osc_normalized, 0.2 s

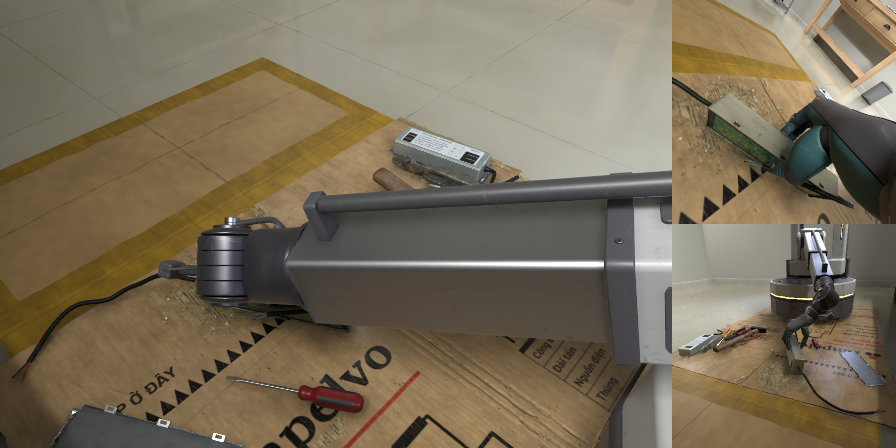R 736 142 72, 7 -8 -99, 51 -85 11, 31, tips 15 25 122, 21 71 123, 4 72 123, -13 71 119, -28 69 107. Camera 325 434 655, 51 -53 -68, -72 -69 0

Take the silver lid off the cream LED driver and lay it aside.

[-0.023, 0.042, 0.003, -0.154, -0.081, 0.002, 0.65, 0.000, 0.000, 0.000, 0.000, 0.000, 0.000, 0.000, 0.000, 0.000, 0.000, 0.000, 0.000, 0.000, 0.000, 0.000]
